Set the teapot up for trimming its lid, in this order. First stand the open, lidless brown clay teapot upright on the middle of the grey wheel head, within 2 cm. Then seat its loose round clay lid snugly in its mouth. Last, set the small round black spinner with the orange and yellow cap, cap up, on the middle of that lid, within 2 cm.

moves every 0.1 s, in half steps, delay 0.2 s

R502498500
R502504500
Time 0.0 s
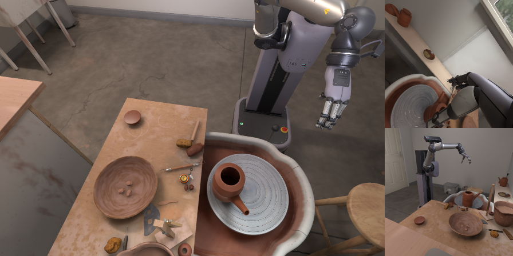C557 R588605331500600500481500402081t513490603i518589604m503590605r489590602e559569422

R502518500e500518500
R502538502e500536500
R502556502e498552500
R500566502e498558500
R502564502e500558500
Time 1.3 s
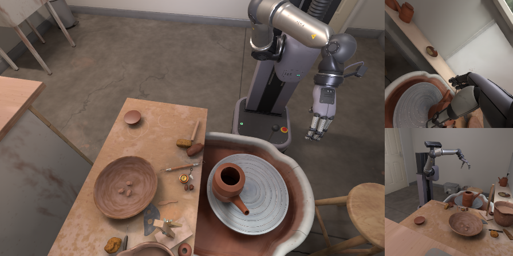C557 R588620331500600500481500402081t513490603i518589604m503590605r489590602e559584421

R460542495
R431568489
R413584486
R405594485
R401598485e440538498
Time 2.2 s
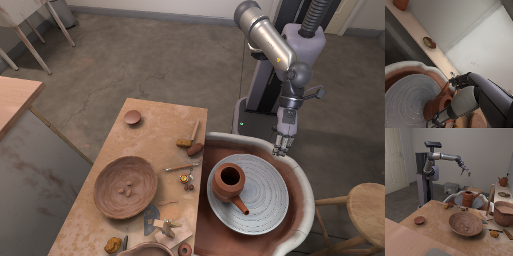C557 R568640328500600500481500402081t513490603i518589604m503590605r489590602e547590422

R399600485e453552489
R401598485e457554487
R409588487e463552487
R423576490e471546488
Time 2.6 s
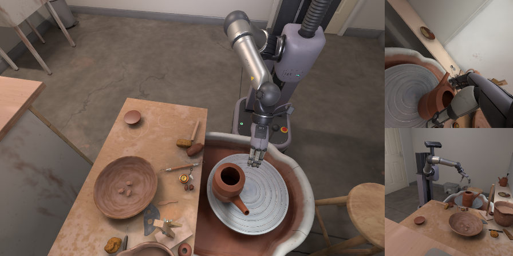C557 R553655325501600500481500402081t513490603i518589604m503590605r489590602e539597420

R447550494498500502500e481532491
R472528496
hold
hold
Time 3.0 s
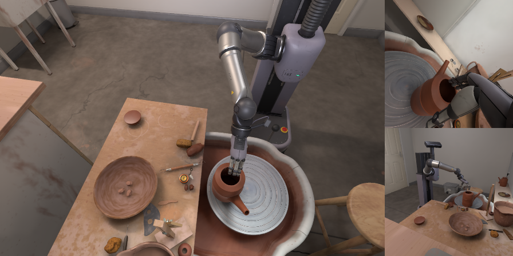C557 R541667323501600500481501402081t513490603i518589604m503590605r489590602e534605418

hold
hold
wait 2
R504496502
hold
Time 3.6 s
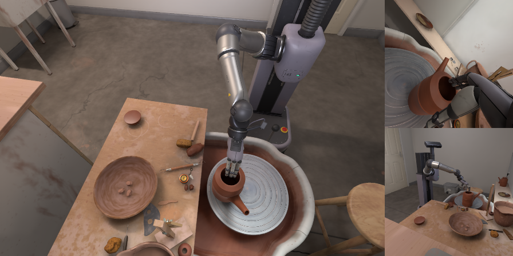C557 R538669323500600500481500402081t513490603i518589604m503590605r489590602e533606418

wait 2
R502518502t500504501i500496501m500496500r500496500
R502538502t500512501i500488501m500488500r500488500
R500554504t500511501i500487501m500488500r500488500
R500556502t500513500i500488500m500488500r500489500
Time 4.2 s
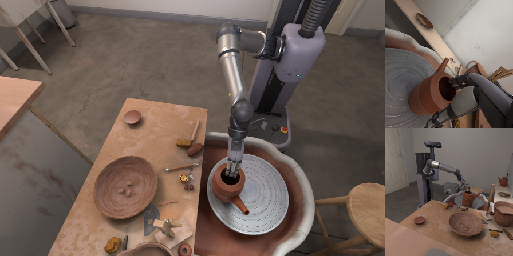C557 R538669323500600500481500402081t513490603i518588605m503589605r489589602e534606418

R500544502t500511500i500490500m500488500r500488500
R502530502t500512500i500489500m500488500r500488500
Rt500513500i500489500m500488500r500488500
Rt500511500i500489500m500488500r500488500
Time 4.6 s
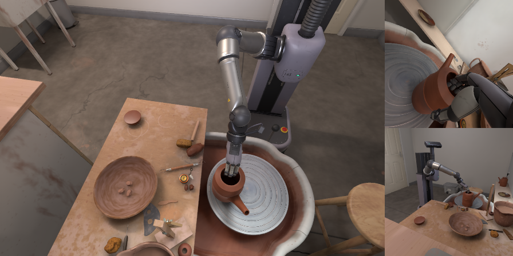C557 R538678323500600500481500402055t513505605i518573606m503574605r490574602e534607416

Rt500510500i500487500m500488500r500488500
Rt500510500i500488500m500488500r500488500
Rt500510500i500493500m500494500r500494500
Rt500504500i500495500m500495500r500495500
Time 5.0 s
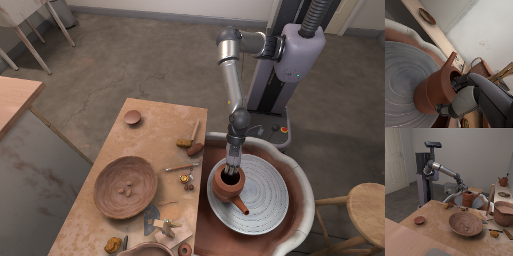C557 R538680323500600500481500402028t513518605i518559606m503559605r490559602e534608416

Rt500504500
R500500500t500505498i500495498m500497499r500492500
R500502500t501514495i500490496m500495498
Rt502517494i499489496m500495498
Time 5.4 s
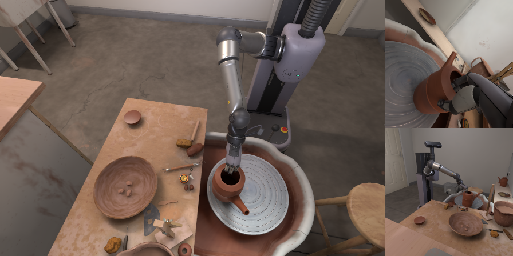C557 R538680323500600500481500402013t513526605i518551606m503551606r489552602e534608416

R502502500r500496498
Rt501516494i499493498r500496498
Ri500494498
Rt501517493i500493497m500499499r501498500
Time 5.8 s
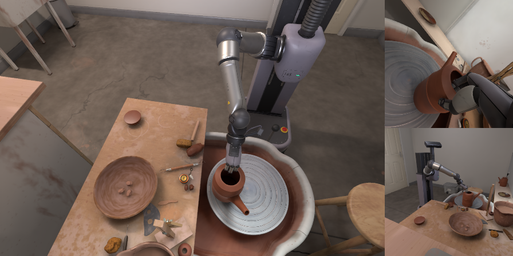C557 R538680323500600500481500402005t513528604i517546604m503546604r489546603e534608415

R500500500t502519492i500491497m500498499r501498499
Rt502522491i500490497
R500496500t502522490i500490496m500498499r500497499
R500488500r500498499
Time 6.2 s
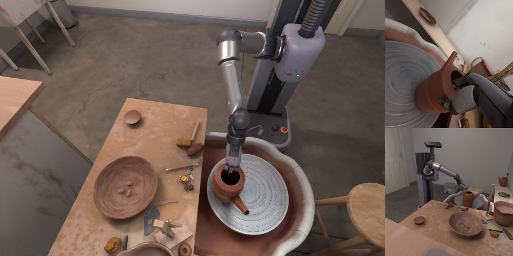C557 R538680324500600500481500402004t513529604i517546604m503545603r490545602e534608415

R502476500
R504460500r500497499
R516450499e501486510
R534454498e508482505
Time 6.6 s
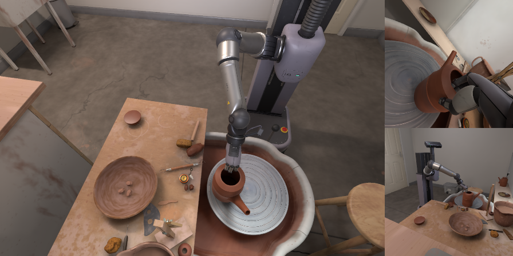C557 R538680324500600501481501402003t513529603i518546604m503543602r490546602e534608416

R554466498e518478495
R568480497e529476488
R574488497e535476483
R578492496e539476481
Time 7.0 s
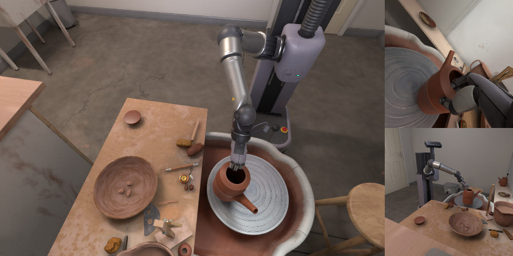C557 R543674323500600501481501402002t514530603i518546604m503543602r490546602e535606416

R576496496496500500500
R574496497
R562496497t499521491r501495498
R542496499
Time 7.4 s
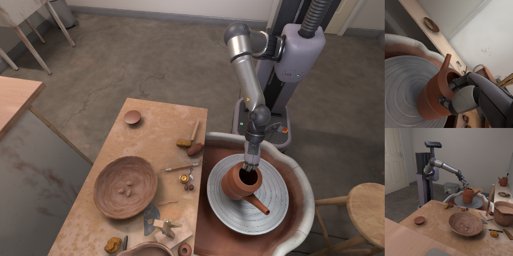C557 R554674322500600501481501402003t515530603i518548604m503543602r489546602e540602413

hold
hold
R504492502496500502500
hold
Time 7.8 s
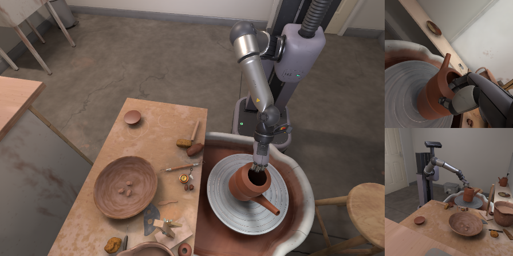C557 R561674322500600500481500402003t514530603i518548604m503543602r490546602e545600411

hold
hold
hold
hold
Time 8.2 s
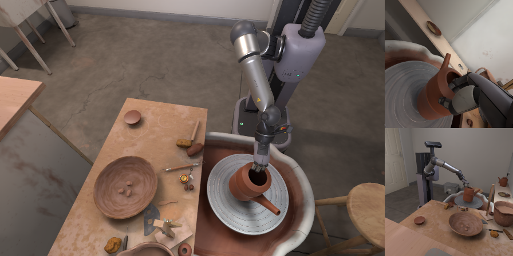C557 R561674322500600500481500402004t514530603i518548604m503543602r490546602e545600411

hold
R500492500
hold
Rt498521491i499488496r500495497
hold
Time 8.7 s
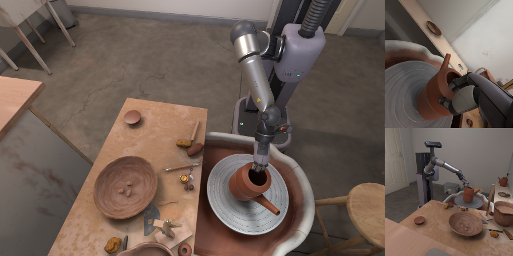C557 R561674322500600500481500402004t514529603i518548604m503543602r490546602e545600411

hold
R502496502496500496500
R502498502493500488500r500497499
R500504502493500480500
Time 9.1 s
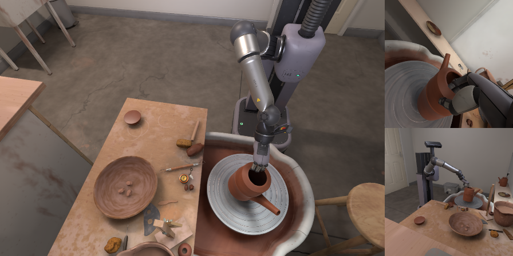C557 R561674322500600500481500402004t513529603i518548605m503543602r490546601e545600411

R500508502490500475500
R500510502490500477500
R500512502491500481500
R502514502493500486500
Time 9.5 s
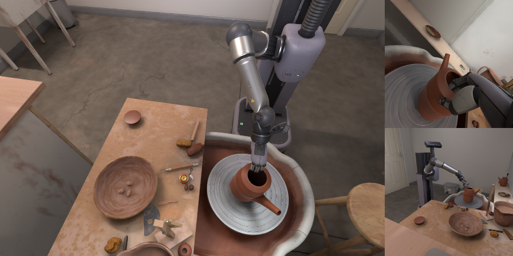C557 R561676322510599497481499402004t513529603i518549605m503543602r490547602e542602412

R502516502
hold
hold
hold
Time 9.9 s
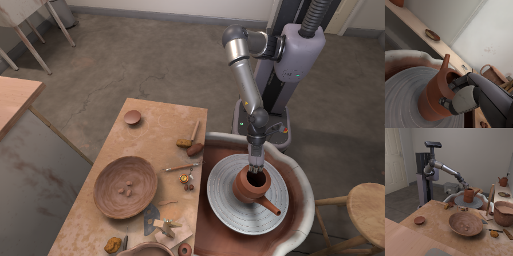C557 R561678322518598494481498402004t513529603i518549605m503543602r490546601e539604413

R500504500
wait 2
R502504500502500500500t500515494i499490496
R502502500t500505498i500497499r500499500
R502498500t500499500i500501500m500501500r500501500
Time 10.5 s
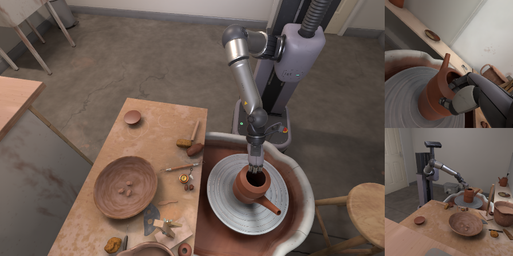C557 R561678322518598494481497402004t513530603i518548605m503543602r490546601e539604413

R502496500t500498500i500503500m500502500r500503500
R504494500t499497500i500503500m500504500r500504500
R502490500t499497500i500504500m500505501r500505500
R502486500t499489500i500513500m500514502r500514501
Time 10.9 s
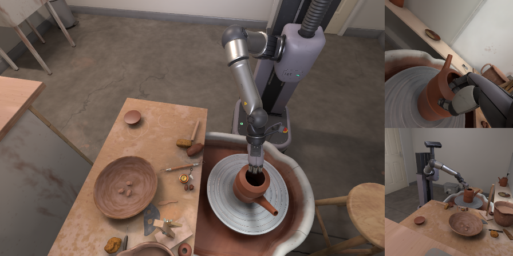C557 R561678322518598495481499402009t514526604i518550605m503544602r490548601e538605413

R500478502t499480501i500523500m500521503r500518501
R500456502t500474501i500527500m500525503r500524501e491494515
R494434506t500474500i500524500m500526502r500524501e486490525
R465428521498508502500t500481498i500515499m500523500r500522500e475486544
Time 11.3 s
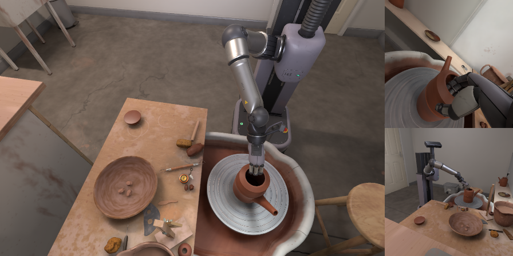C557 R561676322518598495481498402039t512513604i518567606m503561605r490563602e538604413

R433438539500514502500i500508499m500516499r500515499
R400462557500522504500t500496499i500503499m500509499
R383482567500524504500
R375496571500526504500e452506582
